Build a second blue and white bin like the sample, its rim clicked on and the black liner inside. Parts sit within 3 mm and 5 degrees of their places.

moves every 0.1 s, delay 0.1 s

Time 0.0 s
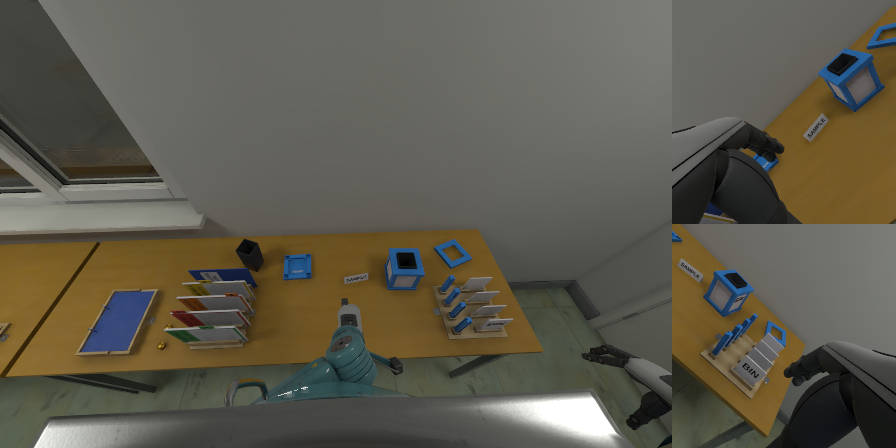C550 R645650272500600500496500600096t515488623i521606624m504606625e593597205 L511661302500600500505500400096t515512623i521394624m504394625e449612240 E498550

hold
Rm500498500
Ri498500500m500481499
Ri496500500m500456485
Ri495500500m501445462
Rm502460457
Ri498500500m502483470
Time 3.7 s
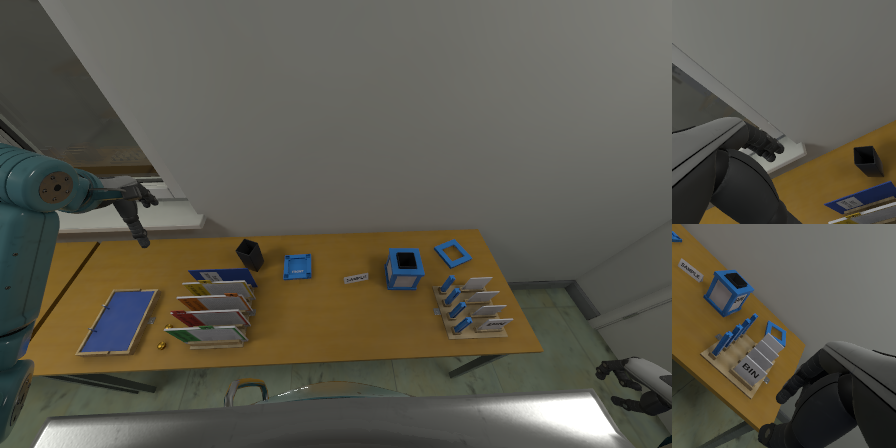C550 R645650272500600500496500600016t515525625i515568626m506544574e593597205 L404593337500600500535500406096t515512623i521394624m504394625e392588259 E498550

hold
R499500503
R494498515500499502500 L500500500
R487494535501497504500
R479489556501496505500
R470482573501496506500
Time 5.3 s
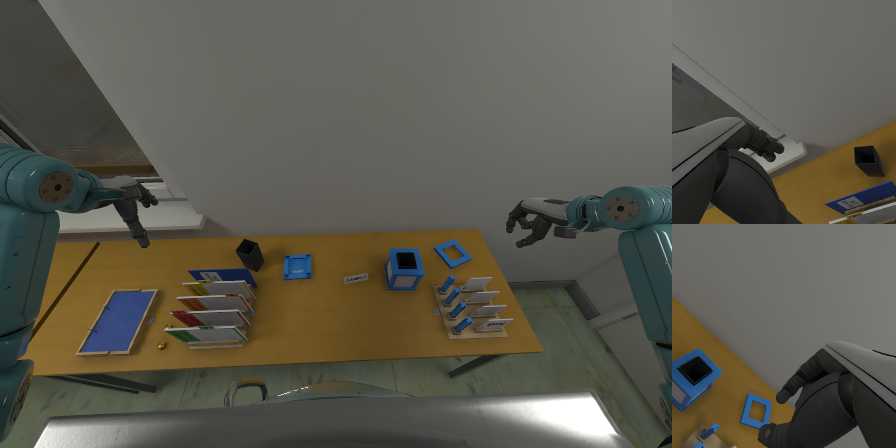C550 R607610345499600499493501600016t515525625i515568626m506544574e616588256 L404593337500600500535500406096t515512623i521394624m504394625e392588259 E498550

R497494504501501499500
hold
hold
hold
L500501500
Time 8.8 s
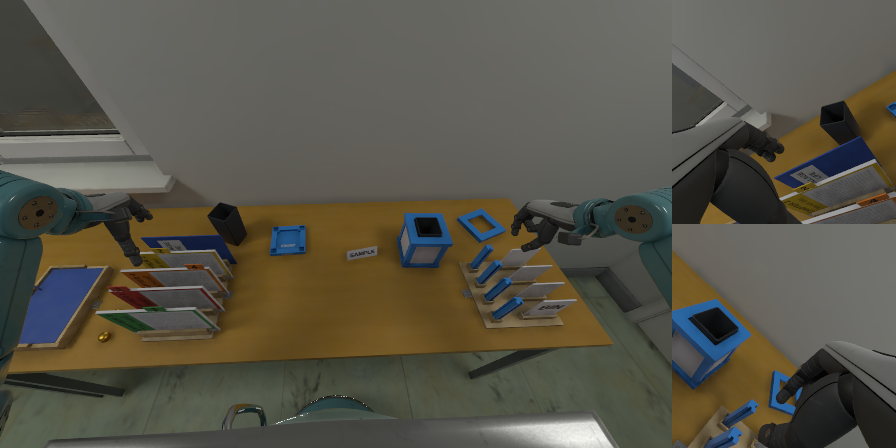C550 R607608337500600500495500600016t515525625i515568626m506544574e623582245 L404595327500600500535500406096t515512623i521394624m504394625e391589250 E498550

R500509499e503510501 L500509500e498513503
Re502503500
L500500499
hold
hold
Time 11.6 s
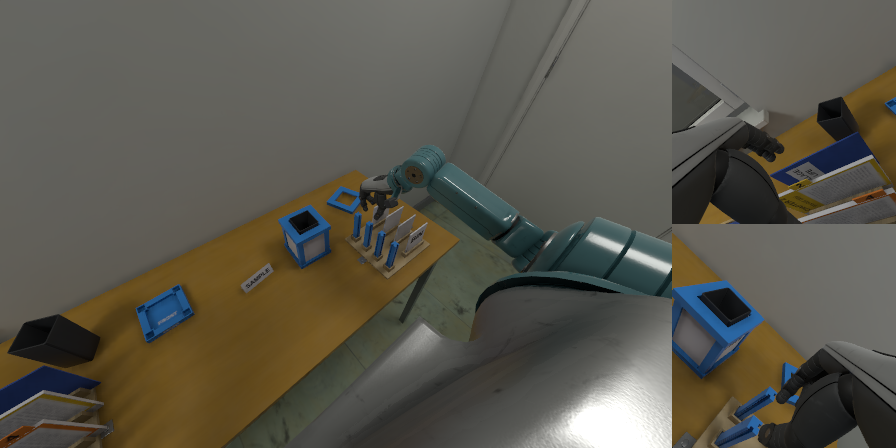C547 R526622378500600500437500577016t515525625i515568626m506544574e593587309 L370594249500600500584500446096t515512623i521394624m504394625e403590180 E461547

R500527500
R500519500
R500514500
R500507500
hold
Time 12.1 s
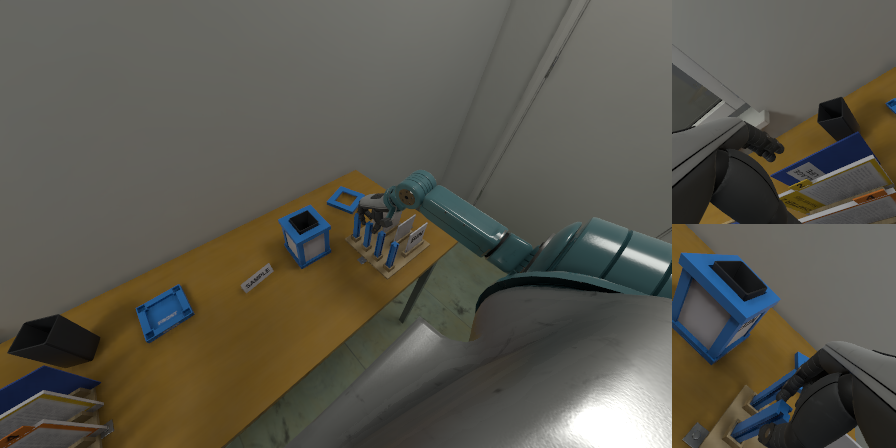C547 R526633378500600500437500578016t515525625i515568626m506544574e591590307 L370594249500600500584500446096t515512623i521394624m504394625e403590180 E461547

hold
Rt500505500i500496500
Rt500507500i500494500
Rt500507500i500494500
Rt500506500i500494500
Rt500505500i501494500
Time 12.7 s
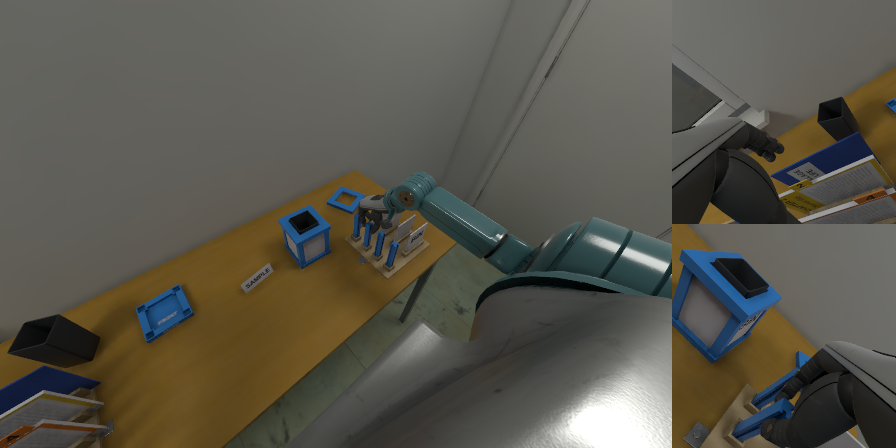C547 R526633378500600500437500578006t515532625i515562626m506544574e591590307 L370594249500600500584500446096t515512623i521394624m504394625e403590180 E461547

Rt500501499i500498499
Rt501505498i501494498m500500499
Rt501509497i501491497m500500497
Rt501512497i502489497
Rm500500497
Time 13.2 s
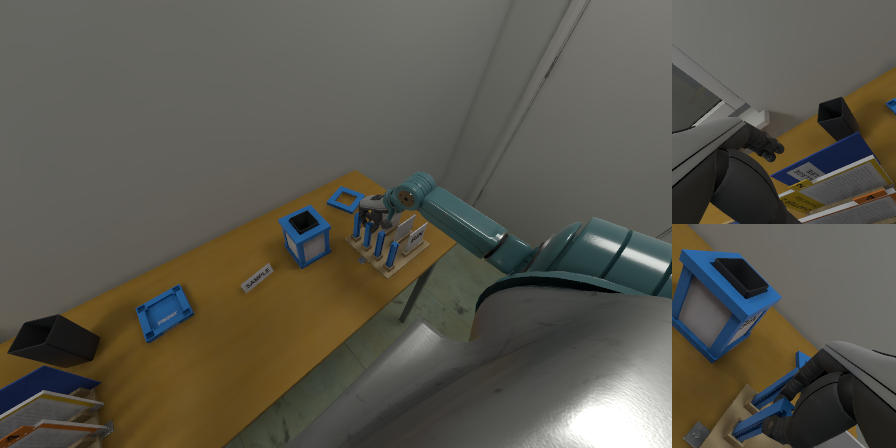C547 R526633378500600500437500578003t515533624i516559626m506544572e591590307 L370594249500600500584500446096t515512623i521394624m504394625e403590180 E461547

R500499500m500500497
R500494500m500500497
R500487500m500500497
R500476500
R499464500i501489496m500500497
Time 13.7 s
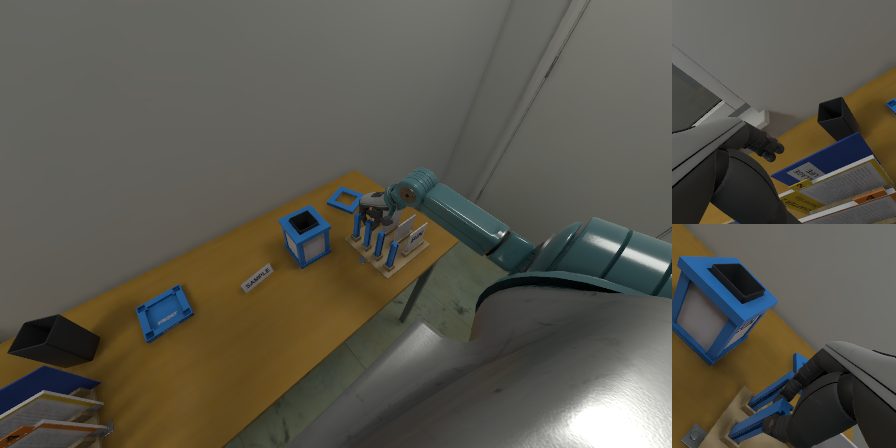C547 R526628378500600500437500578003t515534625i516559626m507544568e592588308 L370594249500600500584500446096t515512623i521394624m504394625e403590180 E461547

R499453501
R497445501500501500500m500500497
R491446502500504500500
R482452504499507500500m500501497
R470465507499512500500
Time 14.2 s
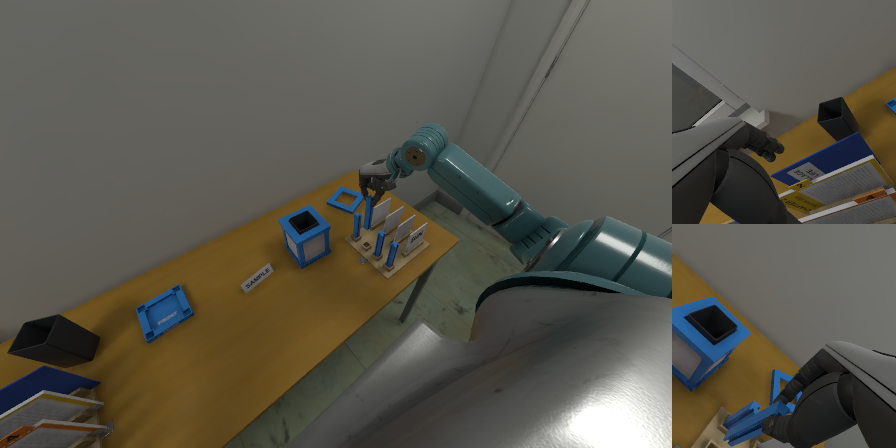C547 R522602379500600500442500581003t515533625i516559625m507544564e591580319 L370594249500600500584500446096t515512623i521394624m504394625e403590180 E461547

R460477510500517500500
R453489511500520500500
R451496511500521500500
R456498509501518500500
R465498507501514500500
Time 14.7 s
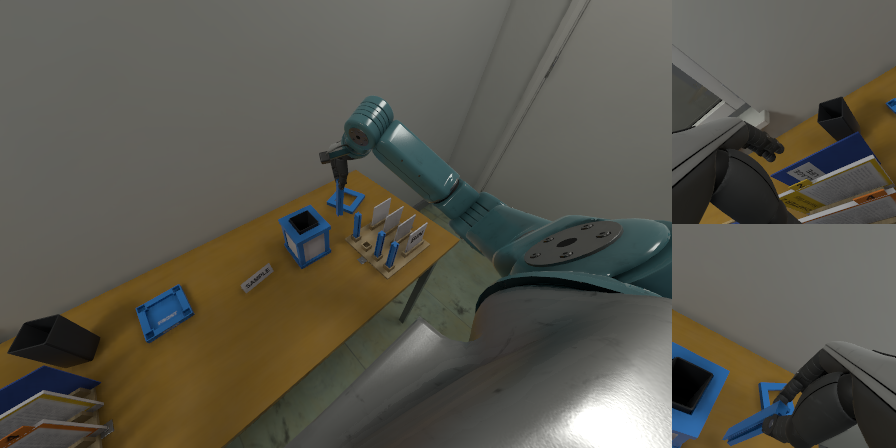C547 R500595384500600499472501596004t515533625i516559625m507545563e565581332 L370594249500600500584500446096t515512623i521394624m504394625e403590180 E461547

R477499505501509500500 L500500500
R486500503501506500500
R494501501
R498500501
hold
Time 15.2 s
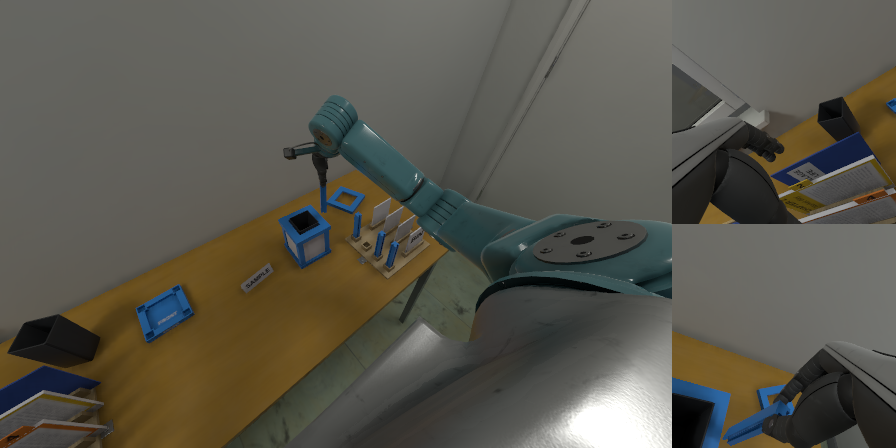C547 R492595385501600500482500598004t515533625i516559625m507545563e555581334 L370594249500600500584500446096t515512623i521394624m504394625e403590180 E461547

hold
B500501501
B501505507
B504514520
B506524535
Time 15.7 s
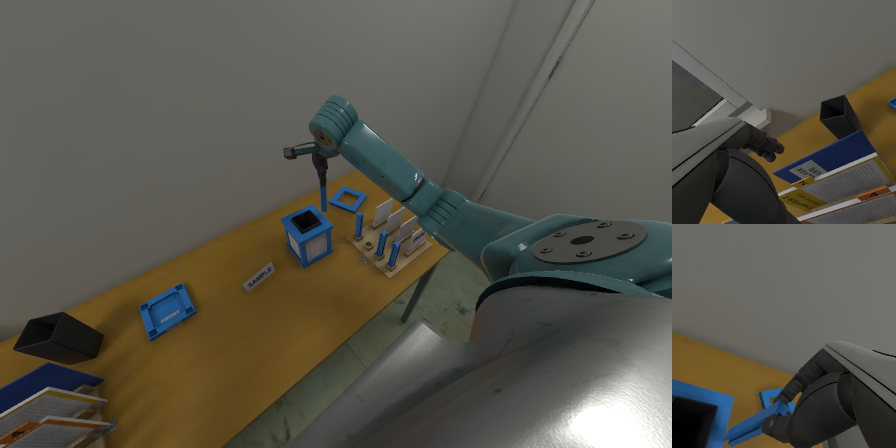C547 R492595385500600500482500598004t515533625i516559625m507545563e554581333 L369593249499600500584500446096t515512623i521394624m504394625e402590179 E461547

B507533547
B508541557
B510547565
B510550571
B510551572
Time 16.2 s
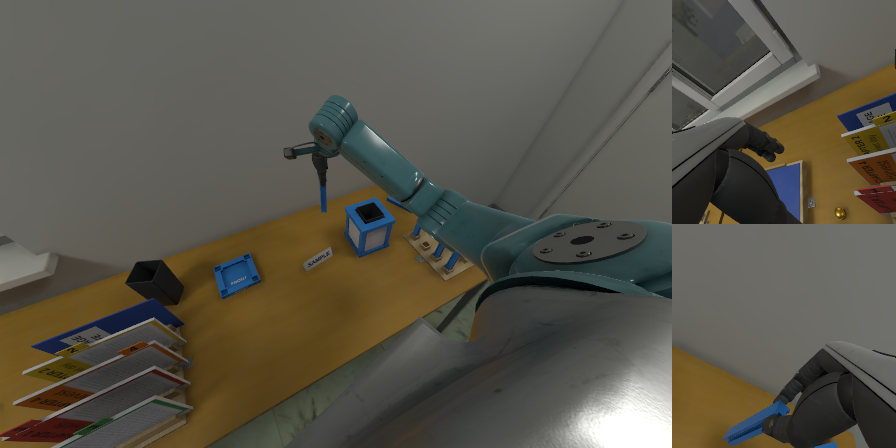C547 R492595385501600500482500598004t515533625i516559625m507545563e556581334 L370594249500600500584500446096t515512623i521394624m504394625e403590179 E461547

B509550571
B509547567
B508541560
R501500500 B507534549
R502500500500500501500 L502499500500500500500 B506526538
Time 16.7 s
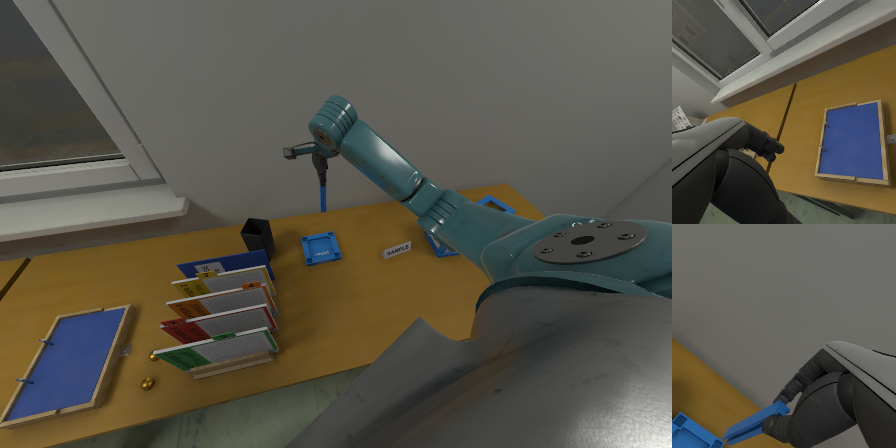C547 R493595385501600500482500598004t515533625i516559625m507545563e556581334 L370594249500600500584500446096t515512623i521394624m504394625e404590180 E461547

L502499500 B504517525
B502507511
hold
hold
R501505502 B500501501
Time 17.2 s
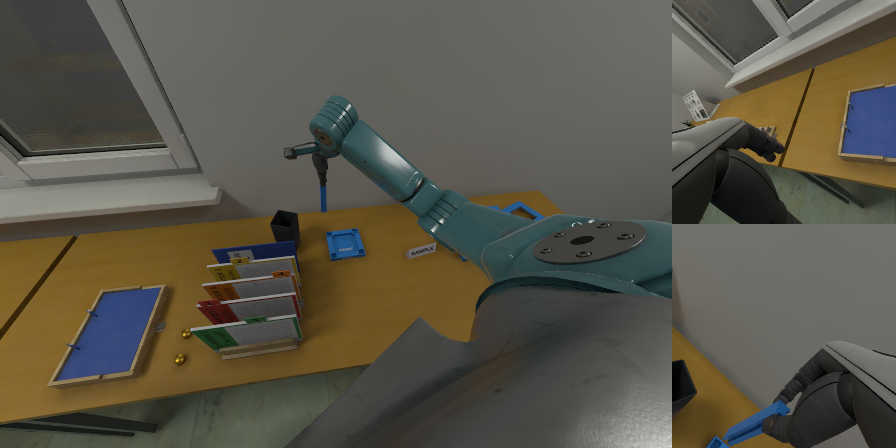C547 R492595385500600500482500598004t515533625i516559625m507545563e555581333 L370594249500600500584500446096t515512623i521394624m504394625e403590179 E461547

R501512502
R503523506501501499500
R506533510
R508543512502501499500
R507549511
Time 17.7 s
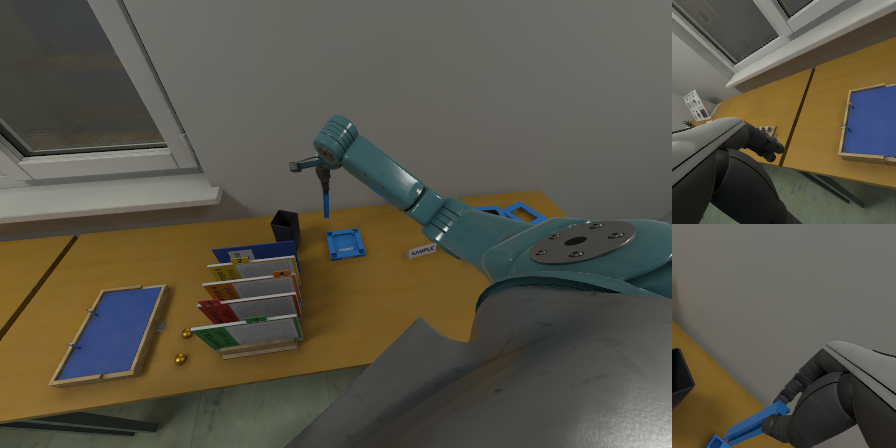C547 R495609389501600502483499599004t515533625i516559625m507545563e559585330 L370594249500600500584500446096t515512623i521394624m504394625e403590179 E461547

R505547508501500499500
R503541505
R501529502t502511496i501491497
R501518500
R500508500
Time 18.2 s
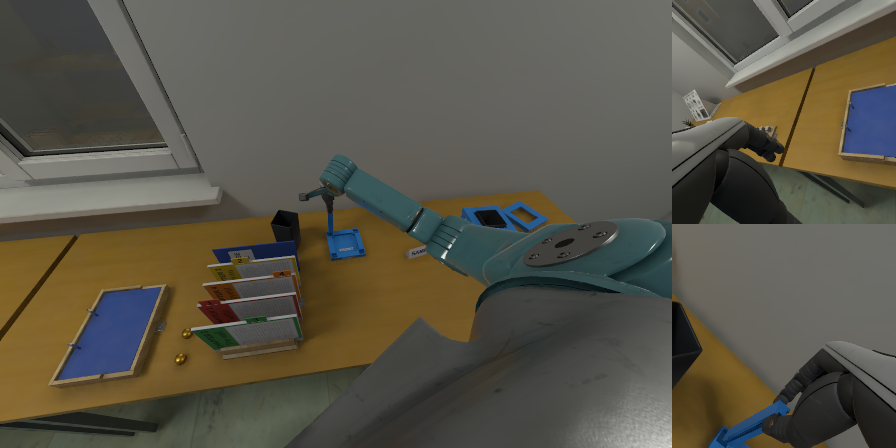C547 R496628392502600502483498599003t516534624i516559626m507545563e560590326 L370594249500600500584500446096t515512623i521394624m504394625e403590180 E461547

hold
hold
hold
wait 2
R501499501
hold
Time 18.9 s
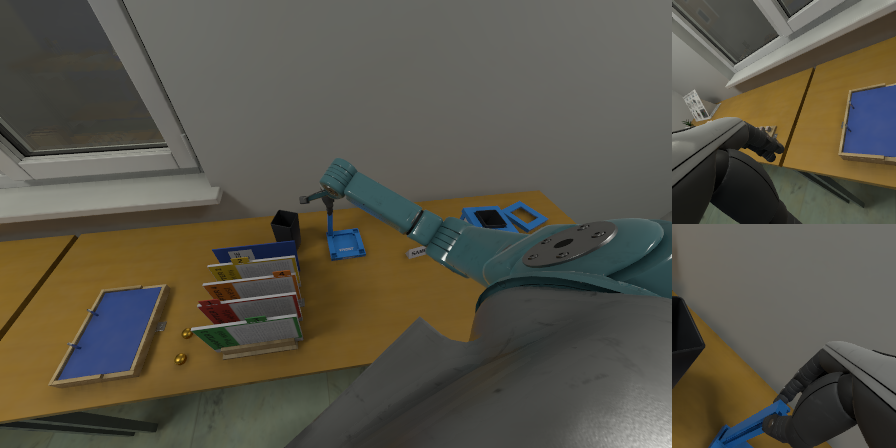C547 R496629392502600502483498599003t516534624i516560626m507545563e560590325 L370594249500600500584500446096t515512623i521394624m504394625e403590180 E461547

hold
hold
R499501501
R498503502
hold
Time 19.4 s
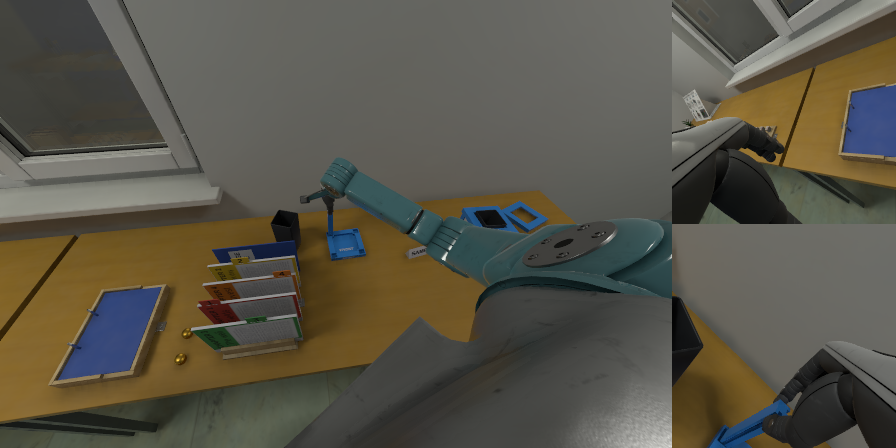C547 R496629392502600502483498599003t516534624i516560626m507545563e559590325 L370594249500600500584500446096t515512623i521394624m504394625e403590180 E461547

hold
hold
R500500501
hold
R500501500
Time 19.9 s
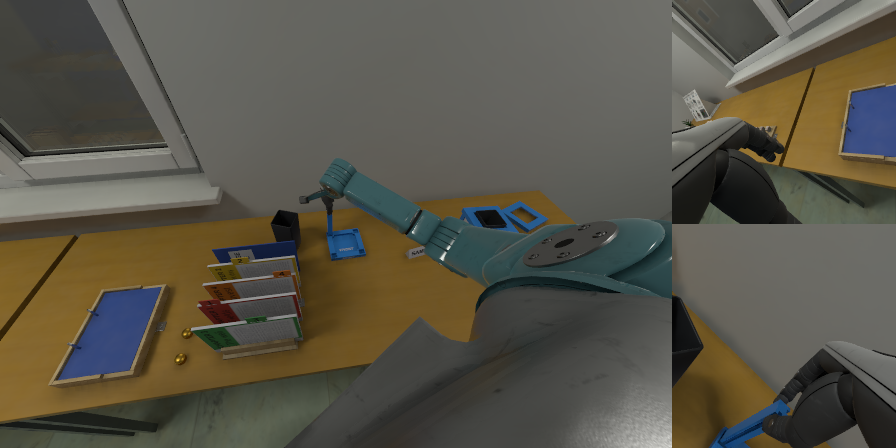C547 R496629393502600502483498599003t516534624i516560626m507545563e559590326 L370594249500600500584500446096t515512623i521394624m504394625e403590180 E461547

R500501500
R500503500
R500504500t501510497i502489496
R500505500
R500505500
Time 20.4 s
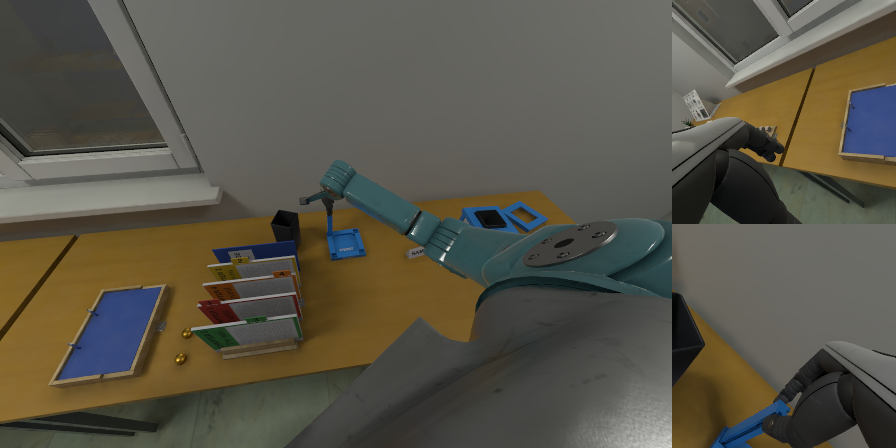C547 R496631393502600502483498599003t516534624i516559625m507545563e559591325 L370594249500600500584500446096t515512623i521394624m504394625e403590180 E461547

R500505500
R500505500
hold
hold
Rt500508498i501492498
Rt500503499i500497499
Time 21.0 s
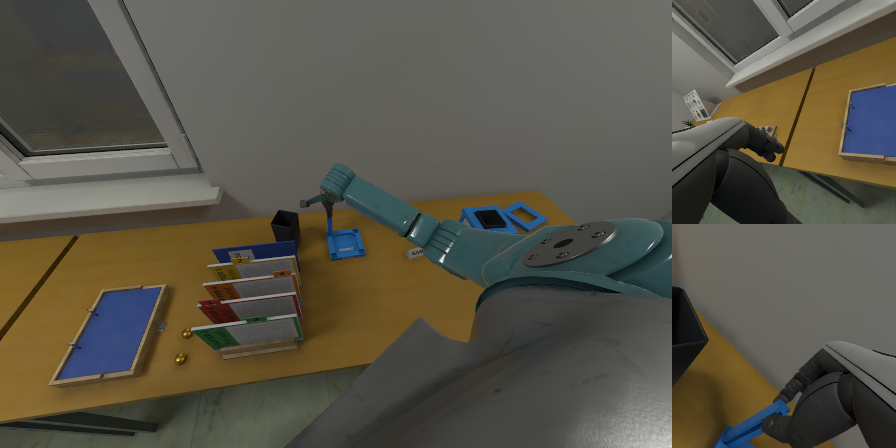C547 R496632393502600502483498599004t516533624i516560625m507545563e559591325 L370594249500600500584500446096t515512623i521394624m504394625e403590180 E461547

Rt500499500i500501500
Rt500499500i500501500
Rt500498500i500502500
Rt500498500i500502500
Rt500494500i500506500m500500502
Rt500494500
Ri500504500m500499507
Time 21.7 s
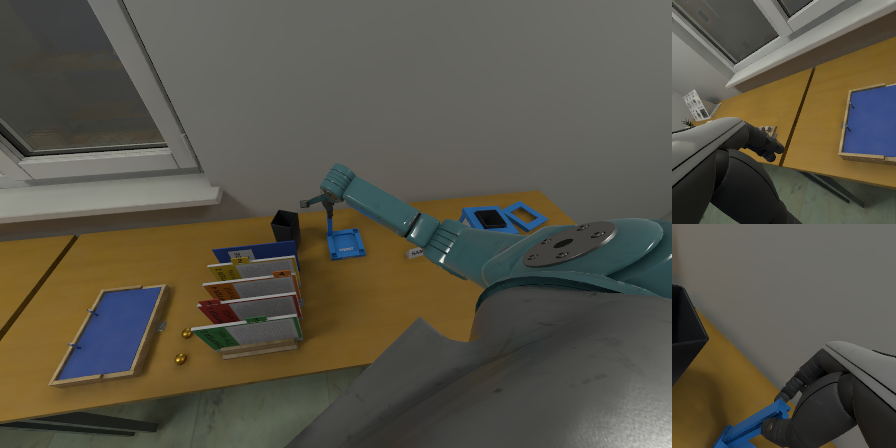C547 R496633393502600502483498599012t515528624i516565626m507545564e559591325 L370594249500600500584500446096t515512623i521394624m504394625e403590180 E461547

Rm500500506
R500499500m500499504
R500494500m500500502
R500487500m500500502
R500476500
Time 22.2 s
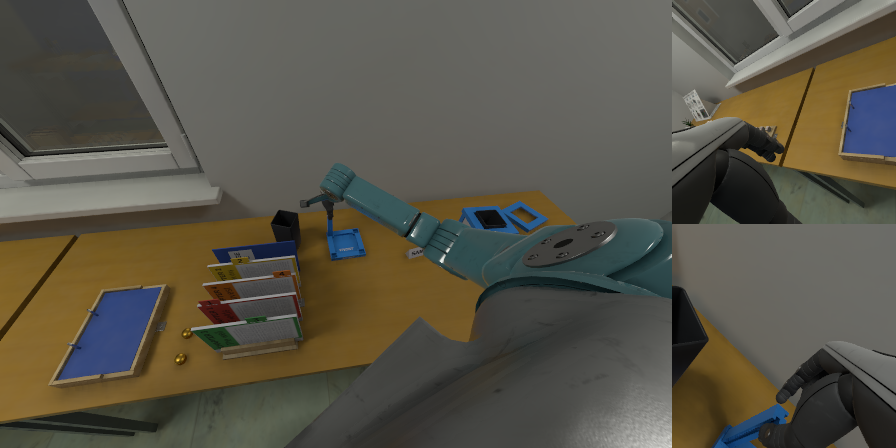C547 R496631393502600502483498599016t515525624i516568626m507544570e559591325 L370594249500600500584500446096t515512623i521394624m504394625e403590180 E461547

R500466500499499501500m499500502e503488510
R499463501498496502500m499500502e505486512
R499468500498492502500m500500502
R497480499499485501500m500500502
R495490499499478500500i499500500
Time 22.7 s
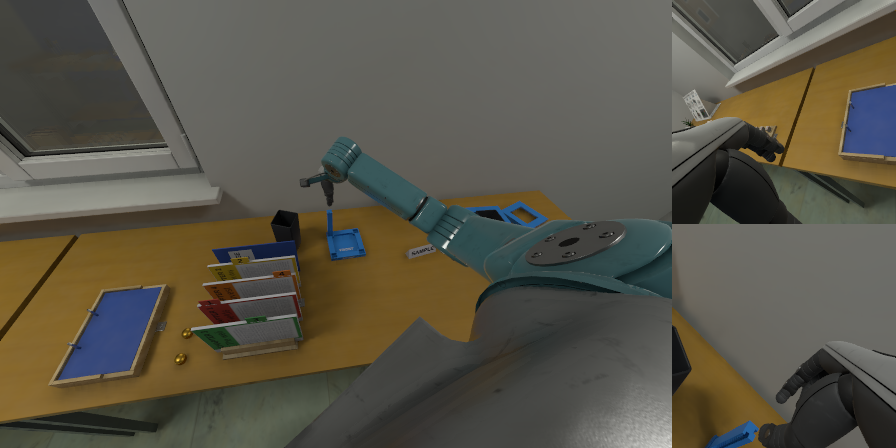C547 R496615393500600501475499597016t515525624i516568626m506544573e562585330 L370594249500600500584500446096t515512623i521394624m504394625e403590180 E461547

R493497499499473500500
R493499500500471500500
R494500499500473501500
R495500499500478501500
R496500499500485500500
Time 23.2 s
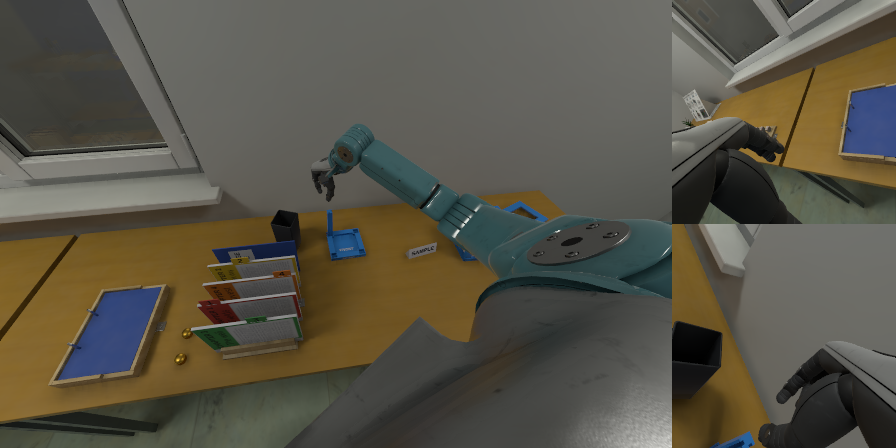C547 R492613392500600500433500574016t515525624i515568626m506544574e565581332 L370594249500600500584500446096t515512623i521394624m504394625e403590180 E461547

R497500500500491500500
R499501500500496500500
hold
hold
R500500500500500500500
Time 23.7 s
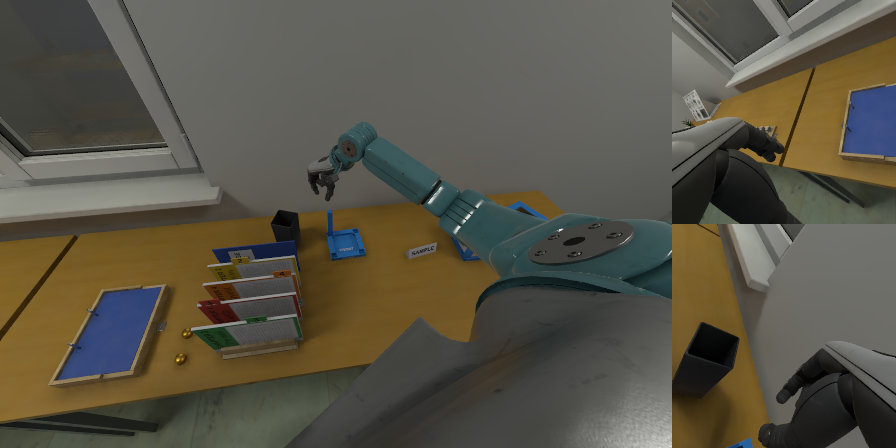C547 R491614392500600500425500566016t515525624i515568626m506544574e565580333 L370594249500600500584500446096t515512623i521394624m504394625e403590180 E461547

B500499499
B497497493
B492493483
B486488471
B480483460
B474478449
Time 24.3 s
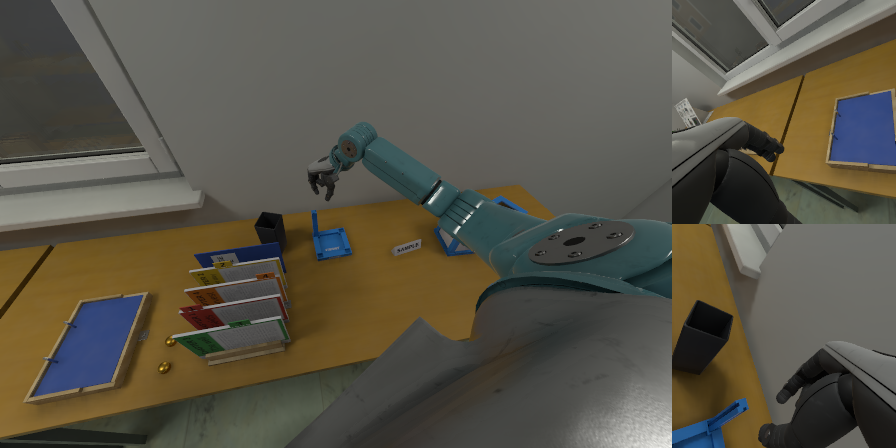C547 R492614392500600500425500566016t515525624i515568626m506544574e566580333 L370594249500600500584500446096t515512623i521394624m504394625e404590180 E461547

B470475441
B467473434
B464471429
B463470425
B462470424
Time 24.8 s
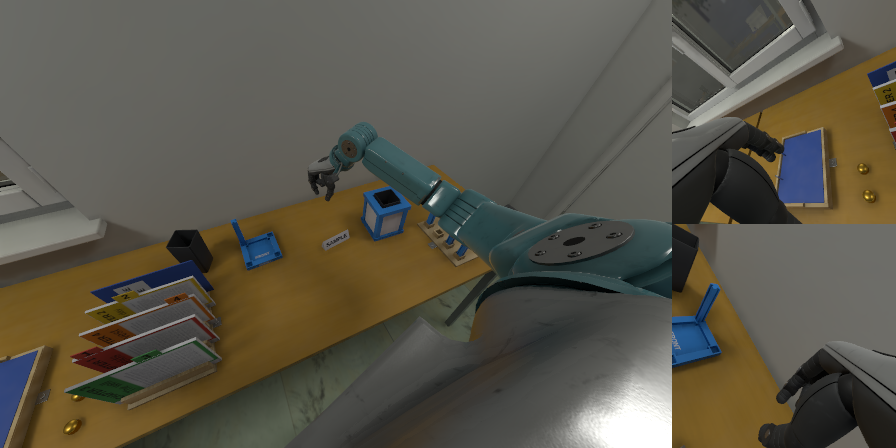C547 R491614392500600500425500566016t515525624i515568626m506544574e565580333 L370594249500600500584500446096t515512623i521394624m504394625e403590180 E461547

B462470425
B463471428
B466472432
B470475439
B474479447
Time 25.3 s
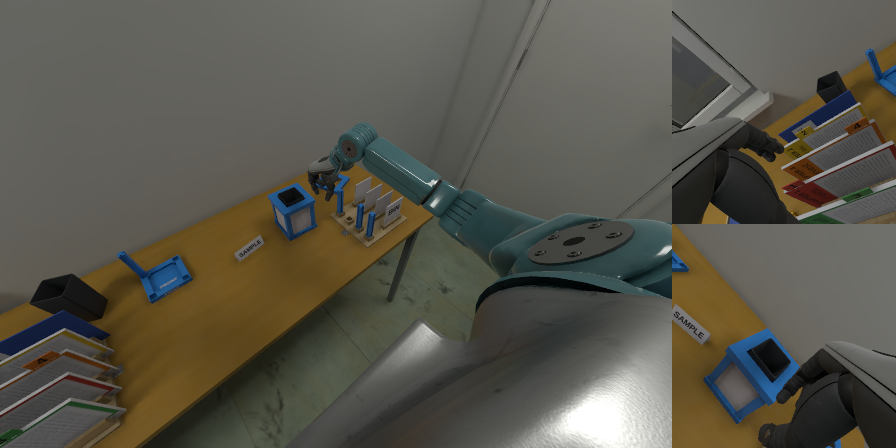C547 R491614392499600500425499566016t515525624i515568626m506544574e565580333 L369594249500600500584500446096t515512623i521394624m504394625e403590180 E461547

B479483457
B485486468
R499500500 B490491480
B496496491
hold
